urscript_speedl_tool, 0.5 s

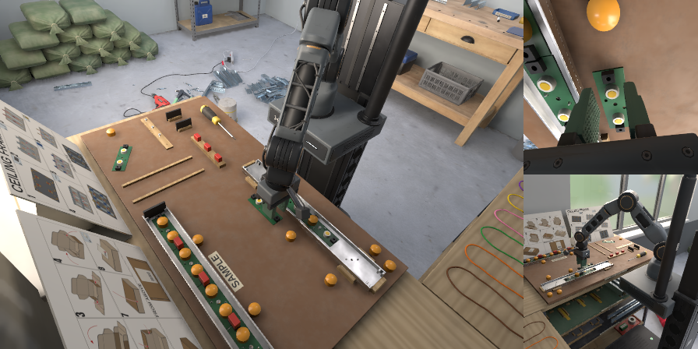R 89 623 501, 0 100 0, -76 0 -65, 30. Base. Camera 680, 6 71 70, 100 -9 0

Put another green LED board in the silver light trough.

speedl(in_tool([0.000, 0.000, 0.038, 0.00, 0.00, 0.00]), a=5)
rq_move(173)
set_base([0.000, 0.000, 0.000])
